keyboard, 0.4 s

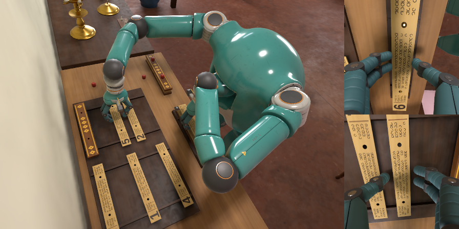R -148 743 532, -3 99 -10, -91 -6 -41, 42, tips 0 -30 146, 12 29 146, -12 29 146. L 165 725 504, 0 100 -1, 92 1 39, 32, tips 0 26 145, 12 -24 146, -12 -24 146. Base. Camera 793, 9 80 60, 99 -11 0

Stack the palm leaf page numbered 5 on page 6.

R> f23 w1 i4 q1 L> f22 x15
